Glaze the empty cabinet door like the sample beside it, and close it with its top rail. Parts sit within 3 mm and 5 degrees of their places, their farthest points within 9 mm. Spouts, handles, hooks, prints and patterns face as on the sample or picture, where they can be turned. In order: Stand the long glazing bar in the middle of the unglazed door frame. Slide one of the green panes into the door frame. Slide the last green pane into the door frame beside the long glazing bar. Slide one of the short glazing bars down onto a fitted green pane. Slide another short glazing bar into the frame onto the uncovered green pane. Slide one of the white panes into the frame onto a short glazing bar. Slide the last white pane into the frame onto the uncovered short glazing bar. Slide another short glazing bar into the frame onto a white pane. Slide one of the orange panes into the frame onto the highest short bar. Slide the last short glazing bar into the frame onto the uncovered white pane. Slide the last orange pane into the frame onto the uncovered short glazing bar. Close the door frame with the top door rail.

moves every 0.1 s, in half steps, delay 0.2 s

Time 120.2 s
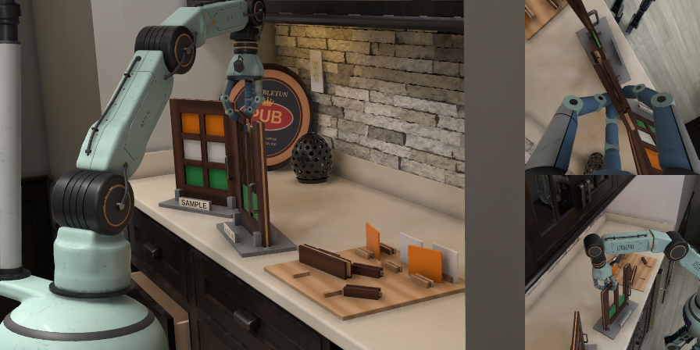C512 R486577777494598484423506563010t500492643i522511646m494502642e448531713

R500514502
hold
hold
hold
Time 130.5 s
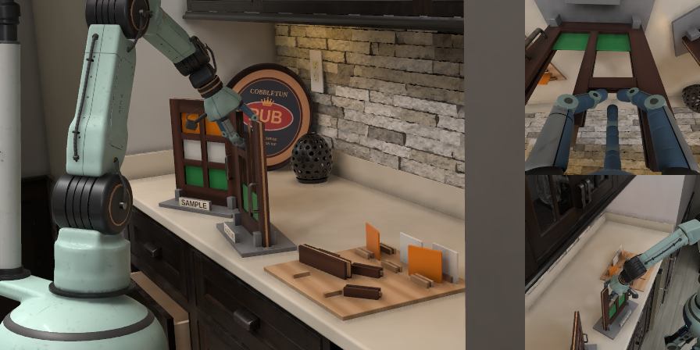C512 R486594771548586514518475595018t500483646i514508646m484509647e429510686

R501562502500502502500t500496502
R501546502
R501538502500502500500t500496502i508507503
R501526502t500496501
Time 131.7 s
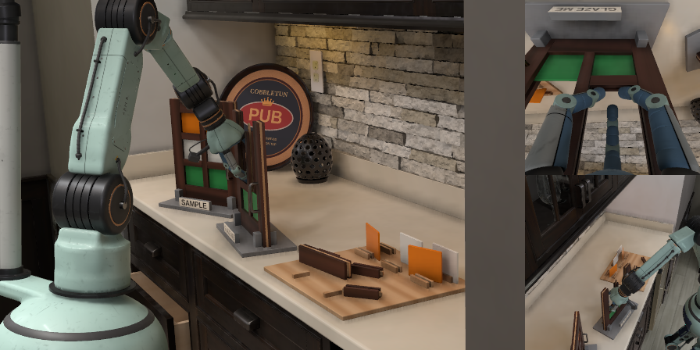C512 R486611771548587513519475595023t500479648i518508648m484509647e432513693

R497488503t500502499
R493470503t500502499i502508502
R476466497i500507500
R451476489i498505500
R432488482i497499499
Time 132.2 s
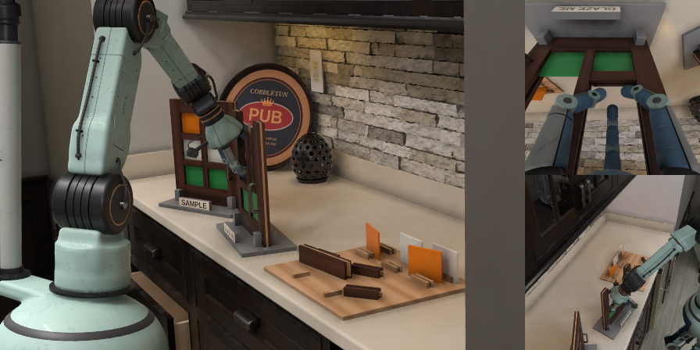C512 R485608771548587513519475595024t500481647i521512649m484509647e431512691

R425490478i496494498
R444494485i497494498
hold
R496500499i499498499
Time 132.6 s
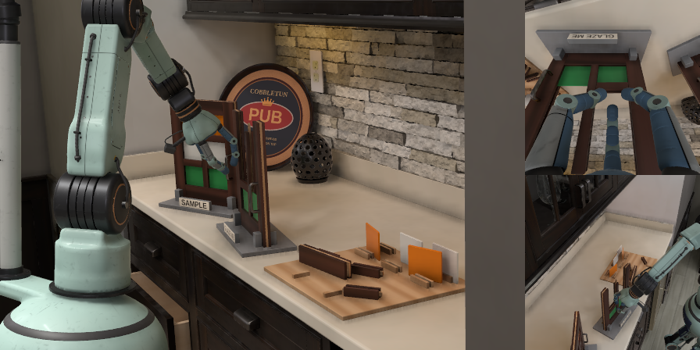C512 R471605768549586514519474595022t500482647i517512648m484509647e426509685

hold
R500500500
hold
hold
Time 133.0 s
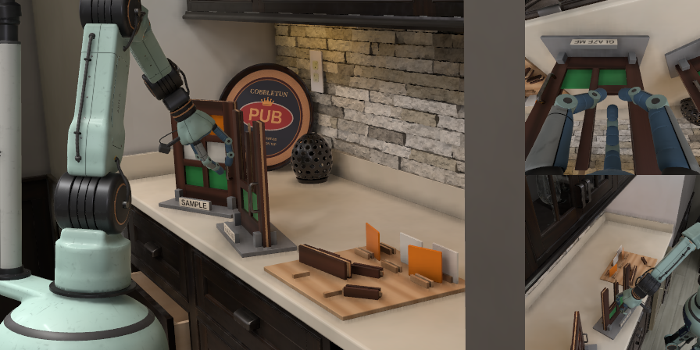C512 R469604767548587513520475595021t500482647i516509647m484509647e426508684

R508500459499504504500t500493500i506503500m494504500
R514498415498508510500t500489500i510505500m490506500
R513494392499510512500i509505500m491505500
R512494388499510512500
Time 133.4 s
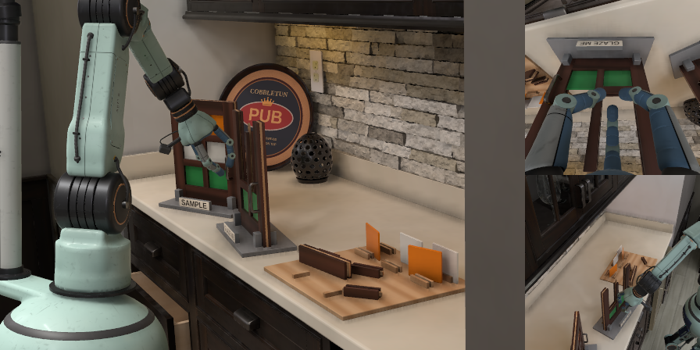C512 R471605761547588512522476594027t500478647i518511646m482511647e425508682

R515494391499510512500
R521494394497510512500
R532494397497510514500
R542496399499510514500
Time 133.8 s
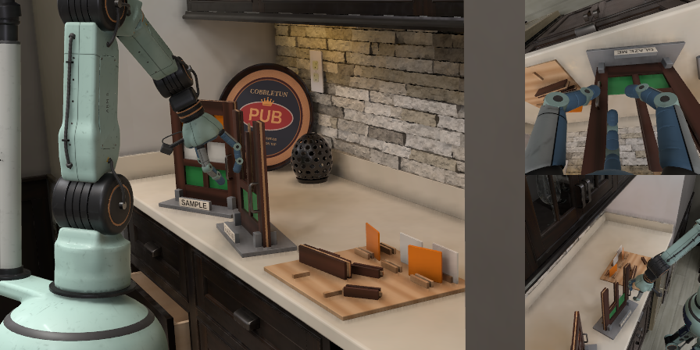C512 R473603737539591509530478593042t500471647i525515646m475515647e421504663

R555498404499510512500
R566500413497510512500
R578502422497510512500
R587506428497510512500
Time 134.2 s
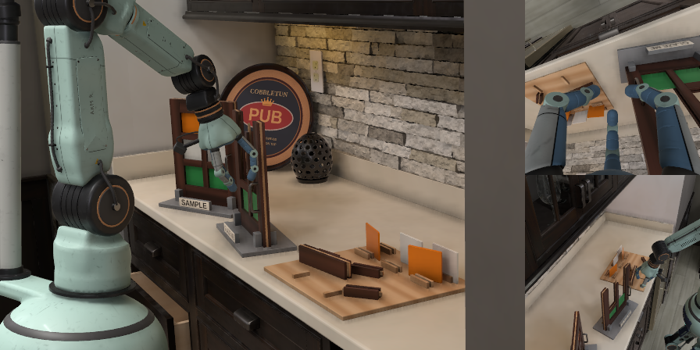C512 R483603716531595507538481590043t500471647i526515647m475515647e413503654

R593510435497510512500
R598512441497510512500
R601514447497510512500
R602516450497510512500
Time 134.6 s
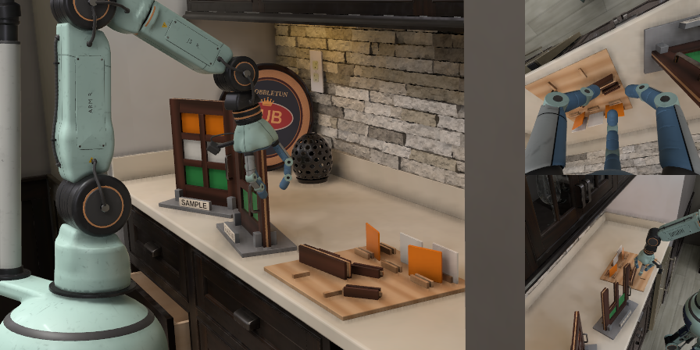C512 R501604700522598504546486588043t500471647i526515647m475515647e417503662

R603522454498510510500
R603526456498510510500
R600530460498510510500
R599534462497510512500
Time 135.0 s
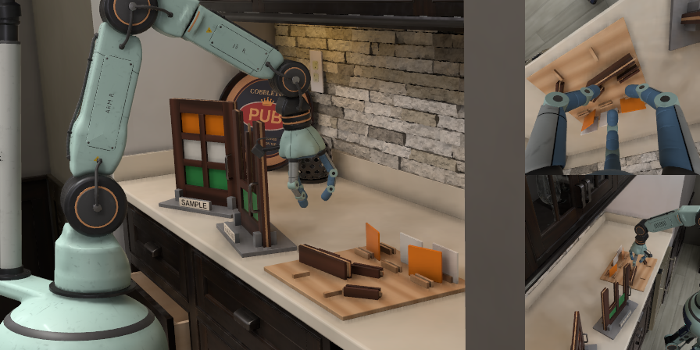C512 R523608690513599502553491584043t500471647i526515647m475515647e437507669

R593540462500508510500
R580544465500508508500
R559542468498508508500
R541538473499506506500
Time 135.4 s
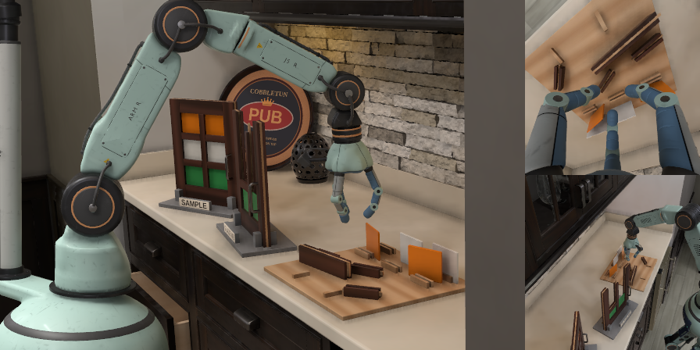C512 R543616681504600501560497580043t500471647i526515647m475515647e460517670

R522522485
hold
hold
hold
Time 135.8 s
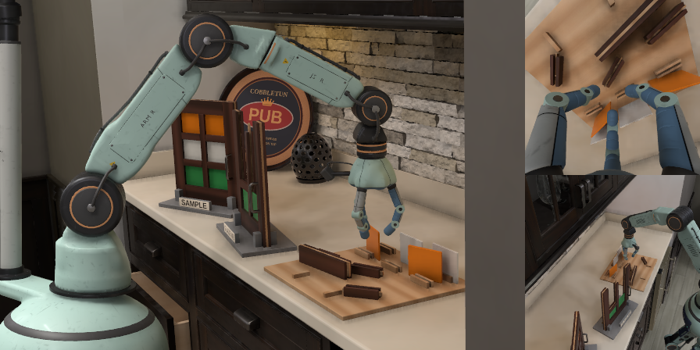C512 R551623676500600500562500578043t500471647i526515647m475515647e472525669

R500502500
hold
hold
hold
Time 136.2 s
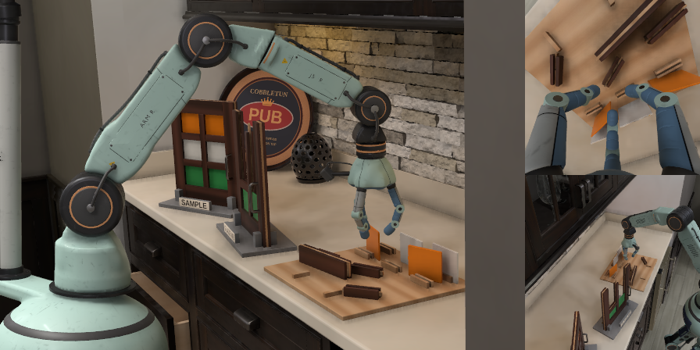C512 R551623676500600500562500578043t500471647i526515647m475515647e472524669

R502536500
R502574500
R504584501
R502572500
R500556500
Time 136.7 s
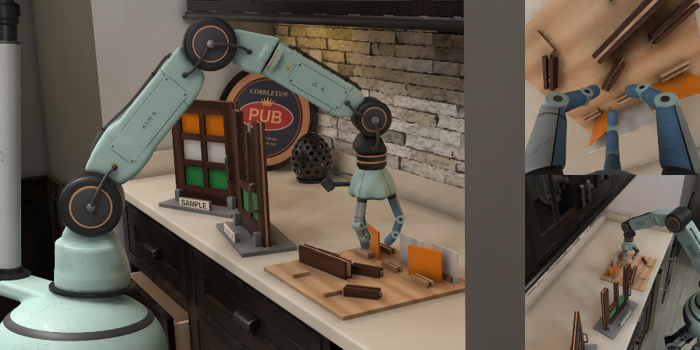C512 R551630676500600500562500578043t500471647i526515647m475515647e475527669

R500540502
R500520500
R500506500
hold
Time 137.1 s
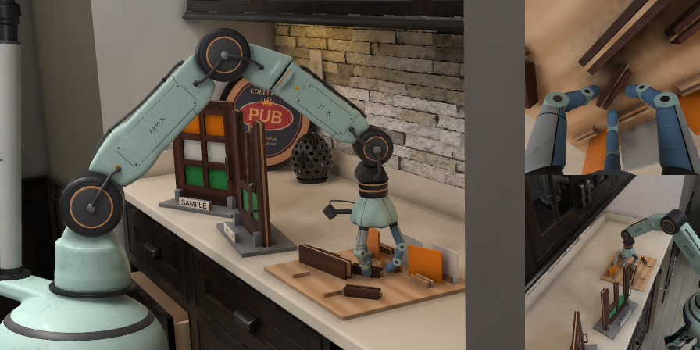C512 R551643676500600500562500578043t500471647i526515647m475515647e480532670

Rt500506500i495497500m505497500
Rt500512500i490494500m510494500
Rt500512500i490494500m510494500
Rt500503500i497499500m503498500
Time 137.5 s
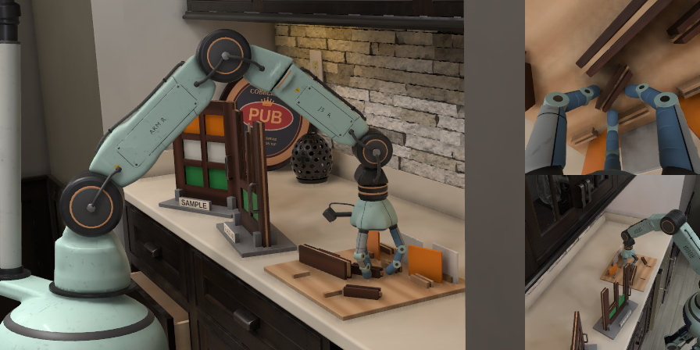C512 R551644676501600500562500578041t500472647i525514646m475514646e480532670

Rt500506497i493496496m508495496
Rt500513493i486491491m515490490
Rt500517491i482488489m519488488
Rt500517491i488489492m512489492
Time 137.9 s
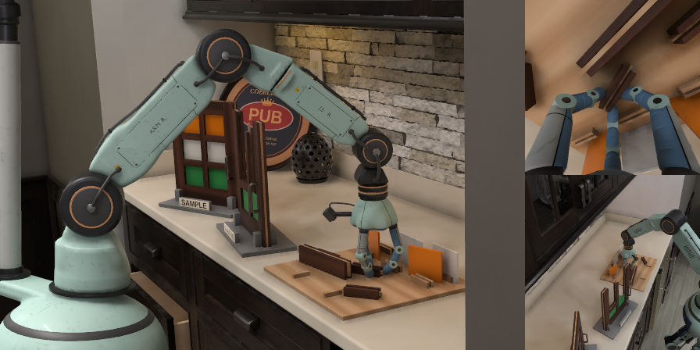C512 R551644676500600500562500578025t500479647i517511646m482511647e480532670

Rt500519490i494488495m505489496
Rt500518492i491490494m508490495
Rm508490494
R500498500
